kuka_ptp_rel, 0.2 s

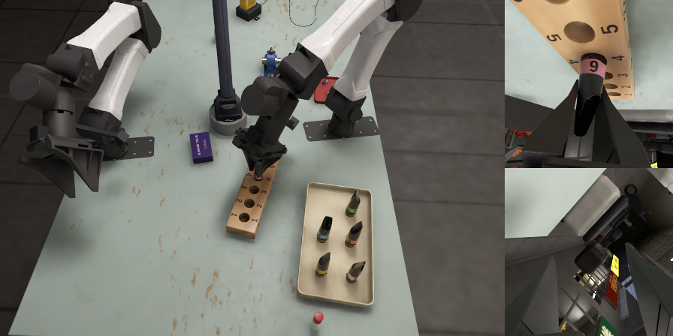R joints -26 -68 155 32 66 26, 271 -307 137, 90 1 -43, 26 79 56, 75. L joints 60 -16 137 24 94 6, 214 48 63, 35 -48 -81, 80 60 0, 22. Camera 722 -33 771, -59 8 -81, 13 99 1

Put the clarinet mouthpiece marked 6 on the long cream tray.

L: PTP_REL {A1 0.00, A2 -0.01, A3 -0.18, A4 0.38, A5 0.06, A6 -0.03}
L: GRIP(18.2)
